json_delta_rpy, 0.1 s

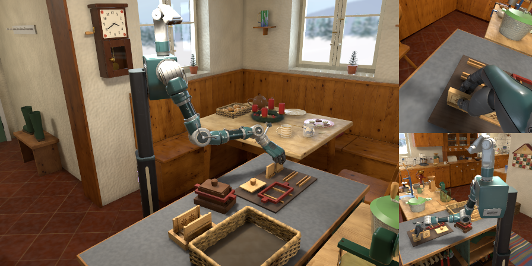R 620 -251 870, 32 20 -93, 51 -86 -1, 7, tips 15 35 125, 24 57 126, 7 57 126, -10 40 66, -21 40 59. Base. Camera -169 -1648 1632, 22 91 -35, 97 -25 -4

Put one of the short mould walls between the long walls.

{"arm": {"grip": 0.00, "index": {"index_x": -0.5, "index_y": -1.4, "index_z": -0.1}, "middle": {"middle_x": -0.2, "middle_y": -1.0, "middle_z": -0.1}}}
